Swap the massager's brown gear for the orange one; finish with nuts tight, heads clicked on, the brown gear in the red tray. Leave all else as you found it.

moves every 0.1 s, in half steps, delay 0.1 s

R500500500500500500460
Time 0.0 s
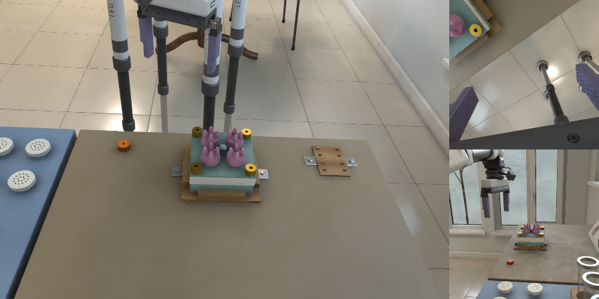C544 R490585391499600499406499534110e402542406

R505504490500520500460
R515510477500554500460
R523516465500580500500
R525518458500594500460
R525518455500598500460e527486485
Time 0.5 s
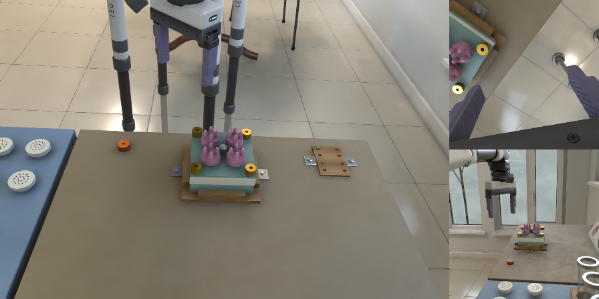C544 R493587385499600500428499569086e405539406

R526518457500600500465e527506477
R528520455500600500500
R526520457500600500500e527512477
R526518457499598498500e527514477
R526520457499598498500e530502483
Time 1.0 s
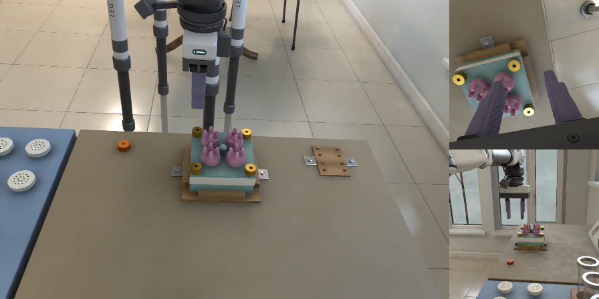C544 R500592374499600501509499600044e412537401

R523518459500592500500e530496485
R520514465500580500500e526516481
R513510476500554500500e515520484
R507506489498524501500e506510492
hold
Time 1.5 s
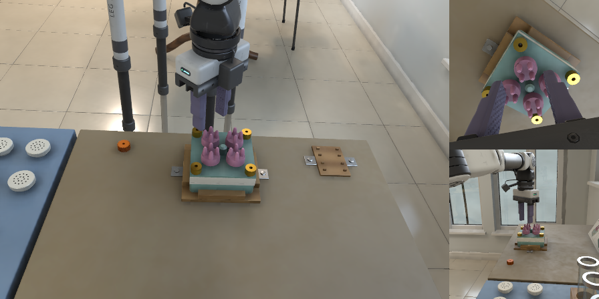C544 R504596365500600501569500573044e419540396

hold
R499502498
R500516500
R500532500
R501544502
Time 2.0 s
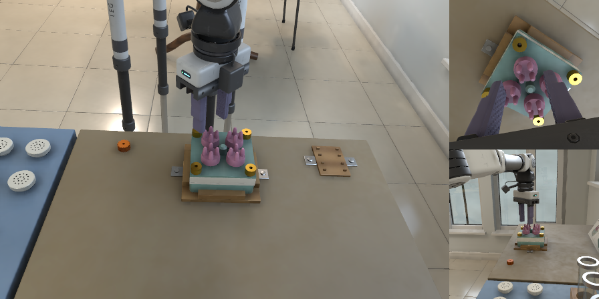C544 R505598366499600500569500573044e419541395

R501546502
R501542502
R498532501
R500518500
R500506500
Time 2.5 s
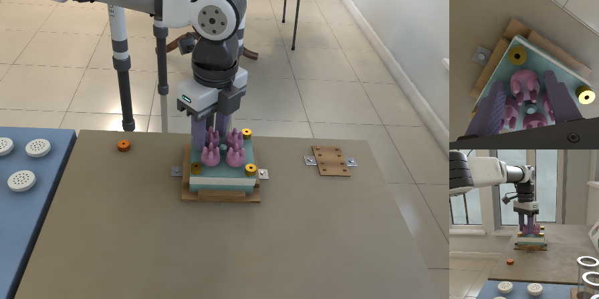C544 R505608366499600500568500573044e419545394

hold
R500500500500502500460
R500500500500502500460
R500500500500500500460
hold
hold
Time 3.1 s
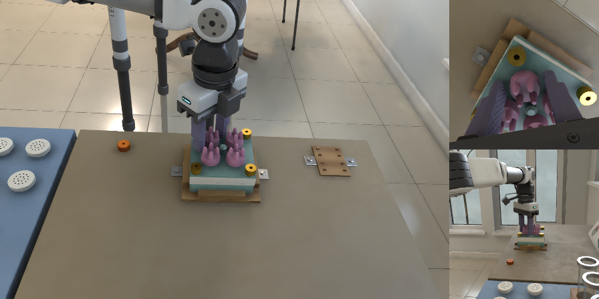C544 R505608366500600500569500572044e419546394

R500500500500500500469
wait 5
R500496500
R500492500503500497500
R500492500511500488500
R499494498519500482500
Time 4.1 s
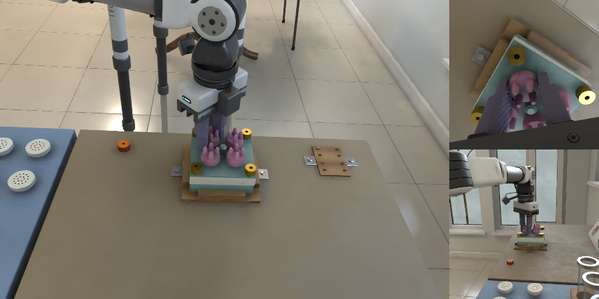C544 R505608366500600501569499573031e419546394

R500494500505500493500
R500494500485500516500
R501494502471500527500
R501494502474500525500
R500496500494500505500
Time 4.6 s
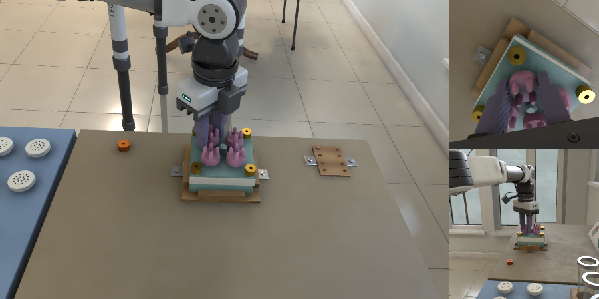C544 R505607366497600497569504572031e420544394

R499492498517500486500
R499492498528500474500
R500494500526500475500
R498496501505500493500
R498496501483500514500
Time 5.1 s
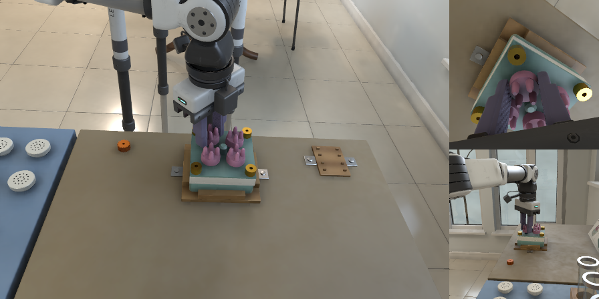C544 R505606366506600507569490572031e417548394

R501496502472500526500
R501496502477500525500
R500498500495500507500
R500498500512500487500
R497498500515500484500
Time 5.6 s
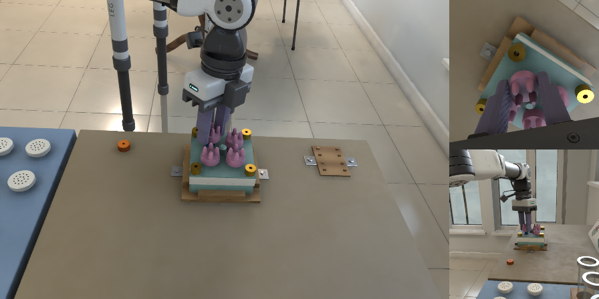C544 R505605366493600493568510572031e422540394

hold
hold
R500480500
R496462498
R473456499
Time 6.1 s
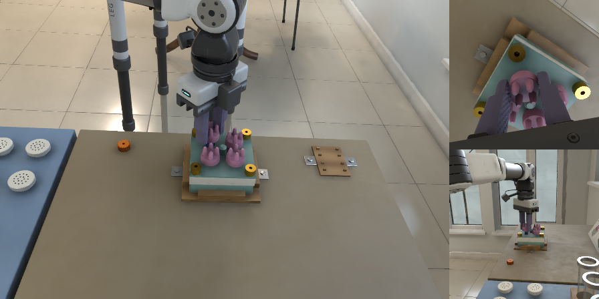C544 R505604366500600500569500573031e419543395

R446466498
R421482499
R407498498
R408524497
R422550498
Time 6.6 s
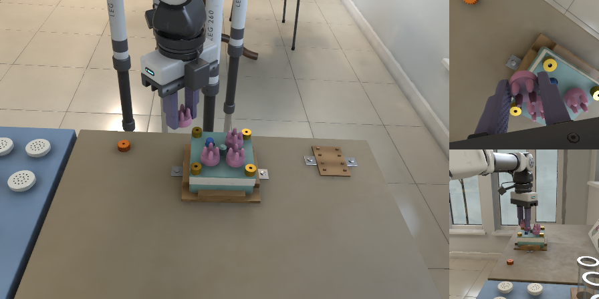C544 R490597366500600500569500573031e407541403

R453578498
R480590498e482550500
R497584500
R500568500
R500548500
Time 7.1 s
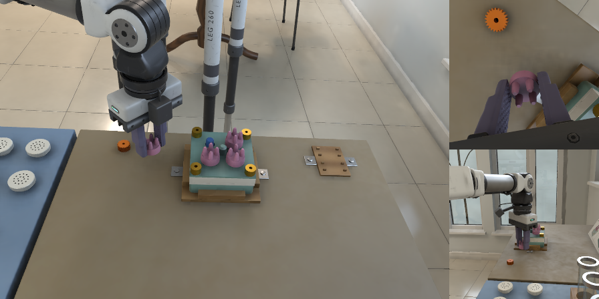C544 R479615365500600501569500573031e398551406

R500532500
R500516500
hold
hold
R500502500500500500514
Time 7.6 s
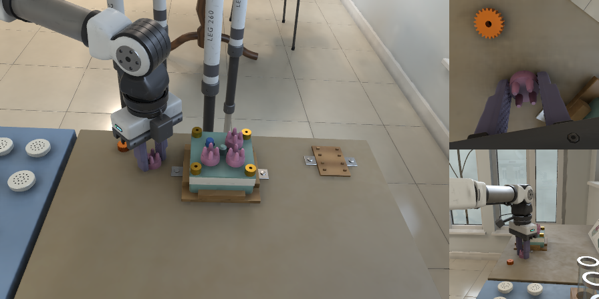C544 R479623365500600500569500573031e398554406

hold
hold
hold
hold
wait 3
R500470500
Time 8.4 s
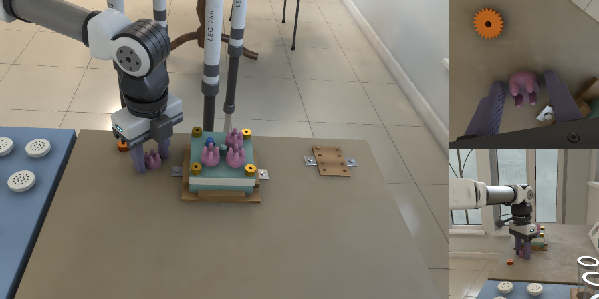C544 R479623365500600500569500573045e398554406

R502438499500508500500
R502414499500540500500
R504412499502578499500
R519424494502598499500
R536442487501602502500
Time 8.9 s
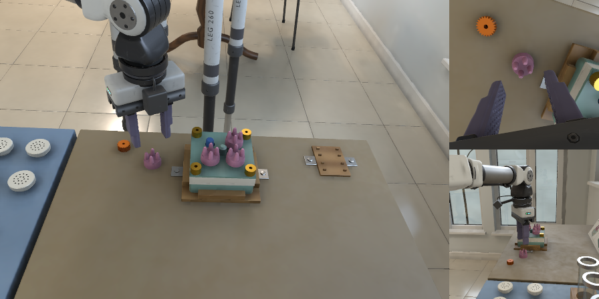C544 R480605365500600500590500543045e399545408

R563468478501602502500e555482463
R578486471500600500500e568502450
R585498467502598499500e575498452
R581498468500592500500e577486461
R564498477500572500500e560508465
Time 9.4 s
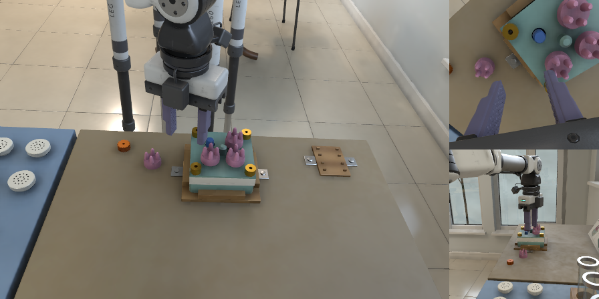C544 R497599358500600500590500456045e414539399

R544500484500550500500e538520473
R522502492500528500500
hold
hold
R500500500
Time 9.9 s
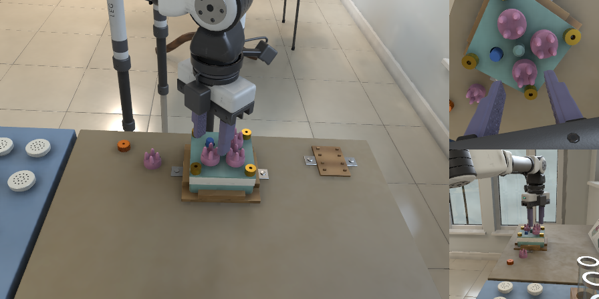C544 R505599355500600500572500430045e423540394

R500504500
R500518500
R500536500
R502544499
R502538499
R500522500
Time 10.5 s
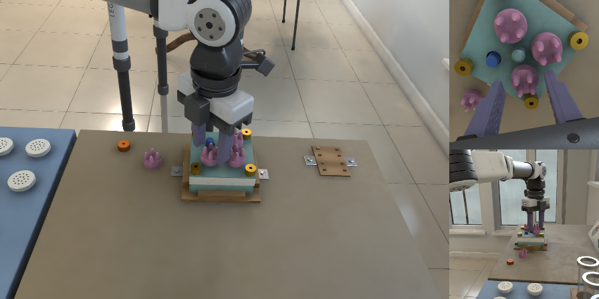C544 R505605355500600500572500431045e423543393

hold
hold
R500500500500500500460
R500500500500500500460
R500500500500500500460
R500500500500500500461
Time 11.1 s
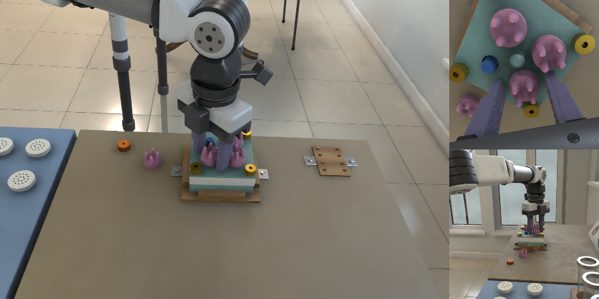C544 R505608355500600500572500431039e423544393

hold
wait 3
R500496500
R500492500497500497500
R502490499488500489500
R500492500482500481500
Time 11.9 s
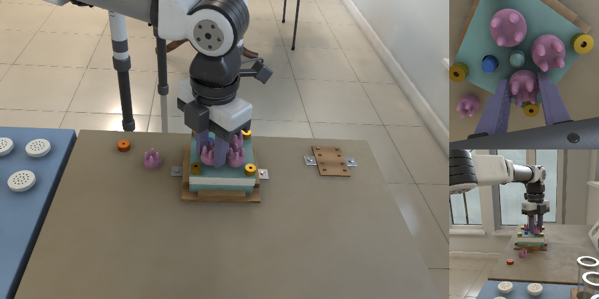C544 R505607355501600499572498431031e422544393

R499494498495500494500
R499494498514500514500
R502496499526500528500
R500496500525500526500
R500494500505500506500
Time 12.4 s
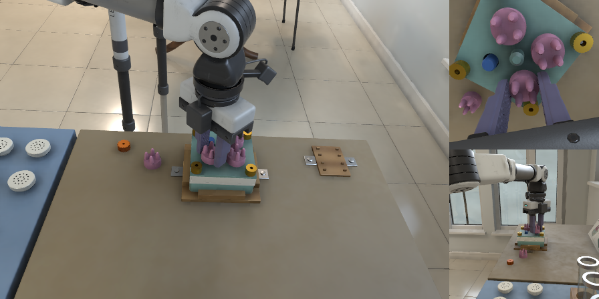C544 R505607355495600505572507431031e425543392

R500494500486500486500
R498494501472500474500
R498494501475500474500
R500496500495500494500
R500496500516500515500
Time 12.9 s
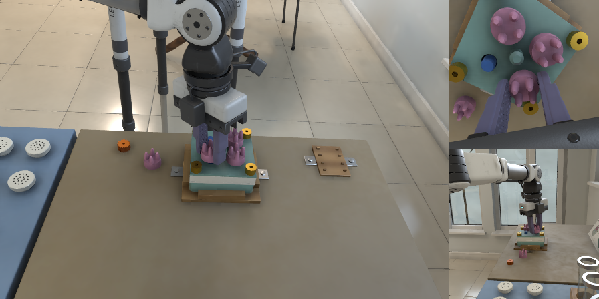C544 R505606355508599492572489431031e418543395

R502496499526500528500
R500496500524500525500
R498498501505500506500
R498498501487500488500
R498498501484500485500
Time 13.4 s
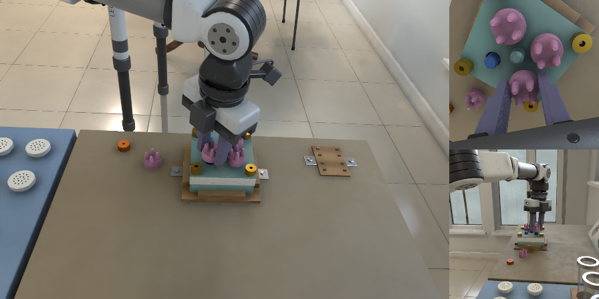C544 R505606355495600505572507431031e428542391

hold
hold
R502500499
R500496500
R500480500
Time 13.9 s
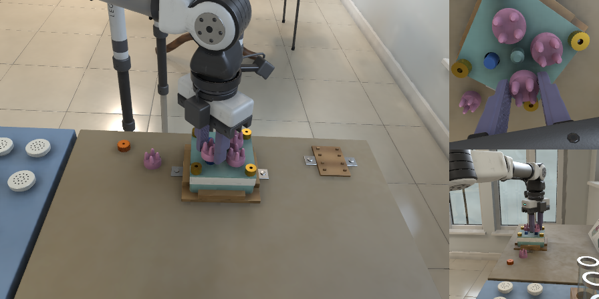C544 R505605355500600500572500431031e423542393

R496464498e498492504
R474458494
R446464488
R420478484
R408496481
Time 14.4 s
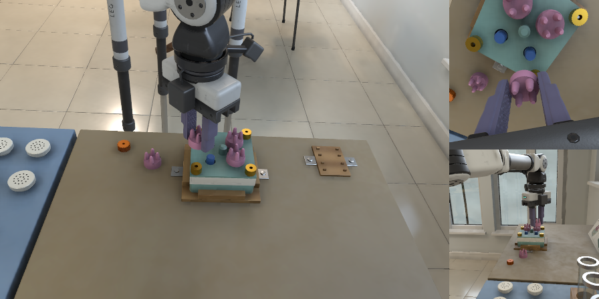C544 R498597353500600500572500431031e419540396

R408522481
R420548484
R451576489
R480590496
R496586498
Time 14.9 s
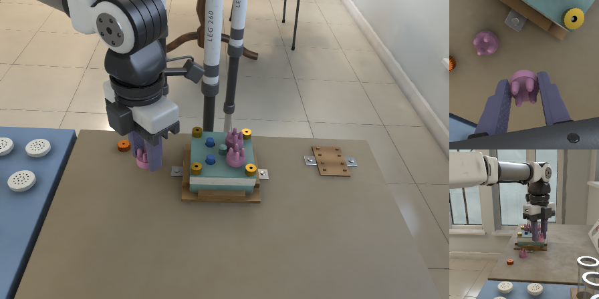C544 R480608350500600500572500431031e406544402

R500570500
R500548500
R500532500
R500516500
hold
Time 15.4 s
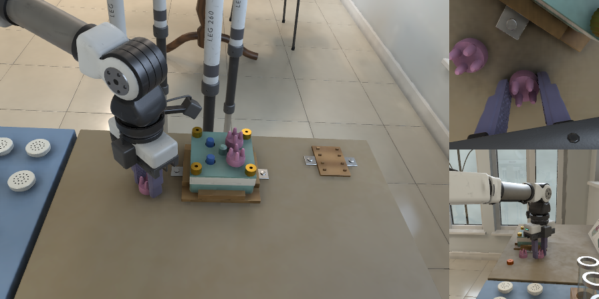C544 R479622350500600500572500431031e405552401

hold
R500500500500500500514
hold
hold
hold
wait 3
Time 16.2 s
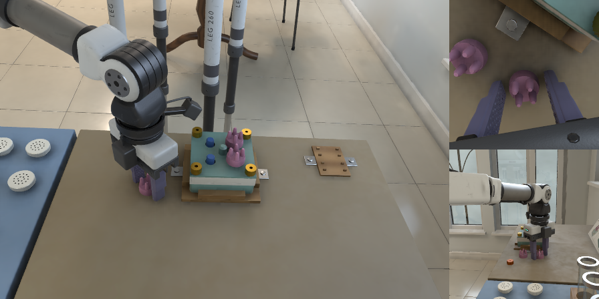C544 R479623350500600500572500431045e405552401

hold
R500470500
R502438499500494500500
R503410500500460500500
R510404502500422500500
R538420507500400500500e525486486
